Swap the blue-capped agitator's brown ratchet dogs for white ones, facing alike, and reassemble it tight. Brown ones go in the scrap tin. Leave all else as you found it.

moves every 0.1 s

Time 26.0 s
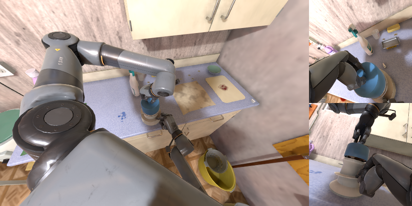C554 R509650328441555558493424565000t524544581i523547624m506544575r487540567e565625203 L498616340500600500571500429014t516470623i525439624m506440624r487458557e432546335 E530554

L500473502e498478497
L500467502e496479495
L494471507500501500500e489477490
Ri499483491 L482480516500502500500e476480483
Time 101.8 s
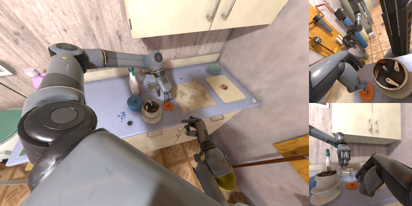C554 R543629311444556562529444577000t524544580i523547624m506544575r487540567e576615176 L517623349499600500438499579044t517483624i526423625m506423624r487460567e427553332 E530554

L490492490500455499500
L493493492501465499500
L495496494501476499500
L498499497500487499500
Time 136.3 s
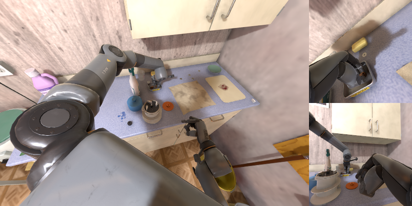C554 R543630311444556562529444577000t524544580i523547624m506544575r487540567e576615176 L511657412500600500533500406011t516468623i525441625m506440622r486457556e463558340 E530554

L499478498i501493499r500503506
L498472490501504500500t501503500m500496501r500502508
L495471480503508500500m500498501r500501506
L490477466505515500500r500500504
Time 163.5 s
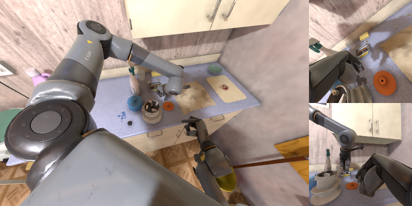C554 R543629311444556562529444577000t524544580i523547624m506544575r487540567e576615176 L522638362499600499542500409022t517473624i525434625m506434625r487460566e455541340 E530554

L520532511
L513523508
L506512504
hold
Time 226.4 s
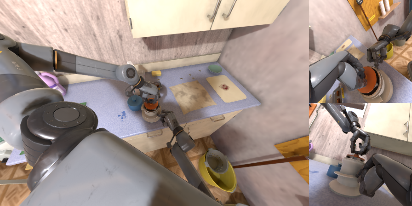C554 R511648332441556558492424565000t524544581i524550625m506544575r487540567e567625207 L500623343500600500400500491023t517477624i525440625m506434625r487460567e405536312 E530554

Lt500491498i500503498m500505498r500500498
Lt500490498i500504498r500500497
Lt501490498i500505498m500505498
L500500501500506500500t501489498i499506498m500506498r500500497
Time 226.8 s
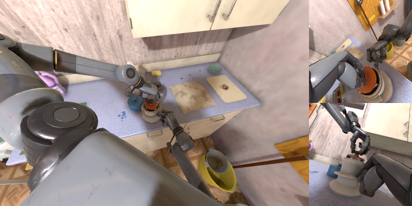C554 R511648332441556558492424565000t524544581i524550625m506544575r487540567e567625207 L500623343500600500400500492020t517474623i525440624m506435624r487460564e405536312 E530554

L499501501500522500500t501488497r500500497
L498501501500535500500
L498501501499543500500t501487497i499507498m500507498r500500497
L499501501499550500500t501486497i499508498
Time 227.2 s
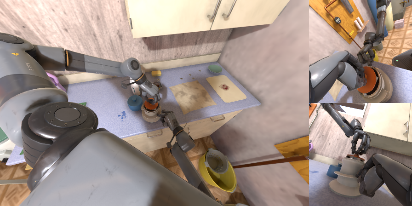C554 R511648332441556558492424565000t524544581i524550625m506544575r487540567e567625207 L499623342500600500411500545019t517473623i525440624m506436624r487460560e408540317 E530554

L499501502500555500500t501484496i499509497m500509497r500500497
L499501502500557500500t501483496r500499498
L500501502500558500500r500499498
L500501502500558500500e539512527
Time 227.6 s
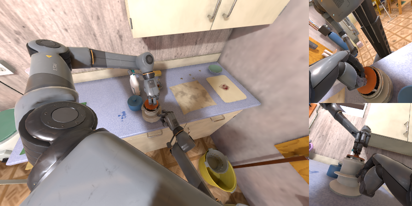C554 R511648332441556558492424565000t524544581i524550625m506544575r487540567e567625207 L499623343501600500465500594019t517474623i525441624m506437624r487459558e421549329 E530554

L500501502500557501500e540505522
L501501502500557501500t501482495r500499499e539498520
L502501502500557500500
L502501502501557500500
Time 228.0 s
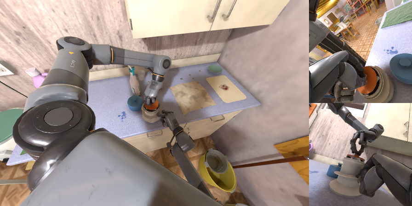C554 R511649332441556558492424564000t524544581i524550625m506544575r487540567e567625206 L499624344501600499557500582019t518474623i525441624m506437624r487458557e437550337 E530554

L502502502501558500500
L502502501501557500500
L503501501500557500500e514483503
L503501500500557500500
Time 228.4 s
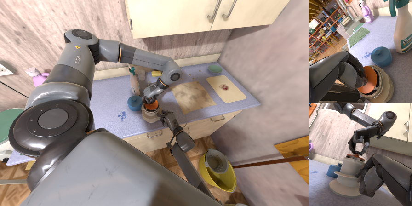C554 R511649332441556558492424564000t524544581i524549624m506544575r487540567e567625206 L499624345500600499599500512019t518474623i525440624m506437624r487458557e445546339 E530554

L503502500501558500500
Ri500498499 L503502499501558499500
L502501499500558499500
L502501498500558499500t499484495r500499500e476481490
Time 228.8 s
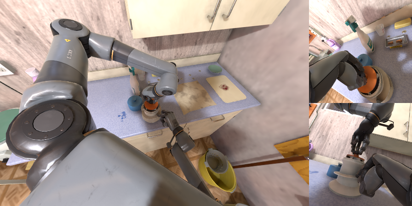C554 R511649332441556558492424564000t524544581i524550625m506544575r487540567e567625207 L500624345500600500574500433019t518473623i525440624m506436624r487458557e441539337 E530554

L503501498500557499500
L503501497500557499500
L502501497500558499500
L501501497499558498500
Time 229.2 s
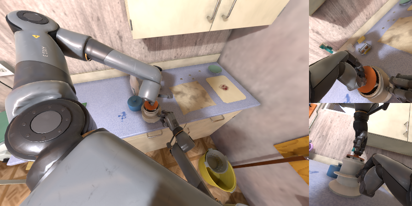C554 R511649332441555558492424564000t524544581i524550625m506544575r487540567e566625207 L501625344499600500498500400019t516473623i525440624m506436624r486457557e426533330 E530554

L500501497499555498500
L500501497500549498500
L500501497500543498500
L500500499500528498500
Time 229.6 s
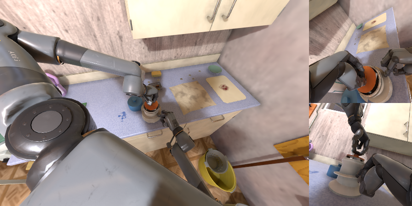C554 R511649332441556558492424564000t524544581i524550625m506544575r487540567e567625207 L501625343498600500439499420019t516473623i525440624m506436624r486457557e410531316 E530554

L500500500500511498500
hold
Lt501485496i499507498
Lt501489498i500505499m500507498
hold
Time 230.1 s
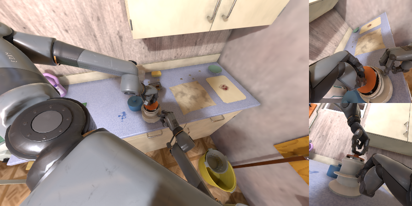C554 R511649332441556558492424564000t524544581i524550625m506544575r487540567e566625207 L501625343500600500432500427019t516474623i525440625m506436625r486457557e408531314 E530554

Ri500499499
Ri500499499 L501500499t501488497
Ri500499499
Ri500499499 Lt501487497m500507497
Ri500499499 Lt501485496i500507497m500508496
Ri500499499 Lt501484495i499508497m500509496
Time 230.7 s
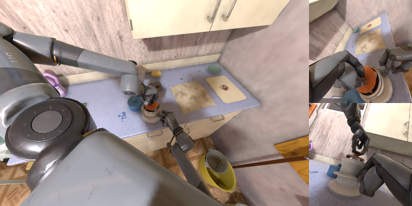C554 R511649332441556558492424564000t524544581i524550625m506544575r487540567e567625207 L501625343500600500432500427019t516474623i525441624m506436624r486457557e408531314 E530554

Ri500499499 Lt502483495
Ri500499499 Lt501490498i500504499m500506498
Ri500499499 Lt500498500i500501500m500501500
Ri500499499 L501500500499499500500t500501500i500499500m500499500
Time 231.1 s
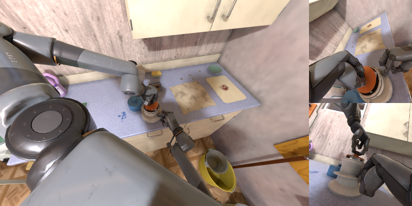C554 R511649332441556558492424564000t524544581i524550625m506544575r487540567e567625207 L501624343500600500432500427020t516475623i525440625m506435625r486457557e408531314 E530554

Ri500499499 L501500500499498500500t500501500i500498500m500498500
Ri500499499 L500501501500496500500t500502500i500498500m500498500
R500506500i500499499 L500501501500491500500t500502500i500497500m500498500
Ri500499499 L500501501500482501500t501507500i501489500m500493500r500501503
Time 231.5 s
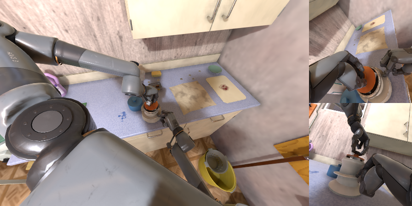C554 R511649332441556558492424564000t524544581i524550625m506544575r487540567e567625207 L501625343500600500438500422024t516476623i525438625m506433625r486457557e409531315 E530554

R500507501i500499499 L500501502500465501500t501508500i501486500m500490500r500501505e522500522
R500507501 L501501503500452501500t501505500m500492500r500501505
R501508501i500498499 L501500505501447501500m500496500r500501505
L500500504500444501500r500501505
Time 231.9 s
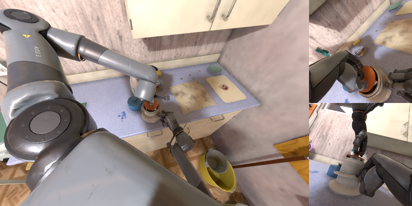C554 R511649332441555558492424564000t524544581i524551625m506544575r487540567e566625207 L501624344501600500507500400042t517483623i526424625m506424625r487459563e422532327 E530554

R500508501 L498501504500444501500r500501504e549511529
L498501503500444502500r500501503
Ri500497498 L498501503500444502500
Ri500497498 L499501502500444501500
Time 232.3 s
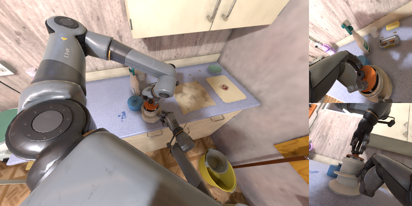C554 R511649332441555559492424564000t524544581i524551625m506544575r487540567e566625207 L500624344501600500579500438042t517483623i526424625m506424625r487460567e440538337 E530554

L498501502500445501500
Ri500496498 L497501501500445501500
L497501501500445501500e507513503
Ri500496498e499500501 L498501501500445500500
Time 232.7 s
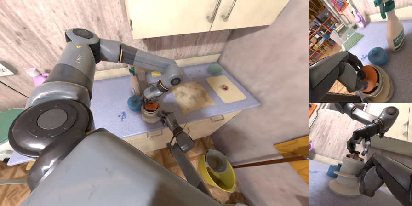C554 R511650332441555558492424564000t524544581i524551625m506544575r487540567e566625207 L499624344500600500600500506042t517483623i526424625m506424625r487460567e445545340 E530554

Ri500496498 L499501501500445500500
Ri500496498 L498501500500445500500
Ri500495498 L498500500500445500500e480504494
L498501500500444500500
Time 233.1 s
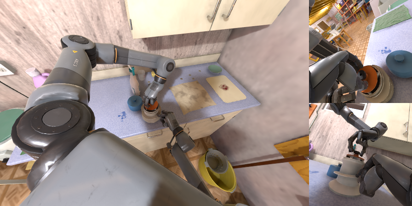C554 R511649332440555558492424564000t524544581i524551625m506544575r487540567e566625207 L499624343500600500554500584042t517483623i526424625m506424625r487460567e440550338 E530554

L499501500500444500500
L500501499500445500500
Ri500495498 L500500499501445499500
L500500500501445499500
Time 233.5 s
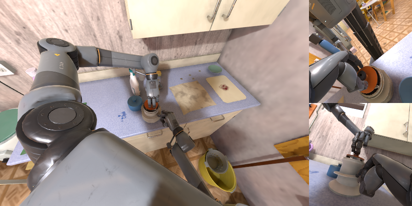C554 R511649332440555558492424564000t524544581i524550625m506544575r487540567e566625207 L499624343499600500473500596042t517483623i526424625m506424625r487460567e426549332 E530554

Ri500495497 L501501500500445500500
L501501500500445500500
L501500500501445499500
L501500500502447499500
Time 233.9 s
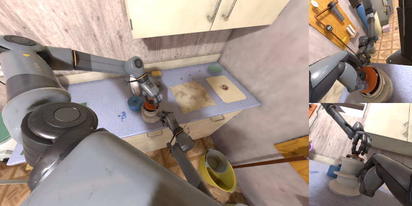C554 R511649332440555558492424564000t524544581i524550625m506544575r487540567e567625207 L500624343499600500411499546042t517483623i526424625m506424625r487460567e411543321 E530554

Ri500494497 L501500500501452500500
L502500500501457500500
L502500500501469499500
L502500500500485499500
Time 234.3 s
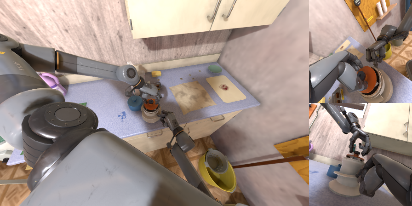C554 R511649332440555559492424564000t524544581i524550625m506544575r487540567e566625207 L500624343499600500400499495042t517483623i526424625m506424625r487460567e405537313 E530554

hold
hold
hold
hold
L499501501t500495500i500505500m500505500
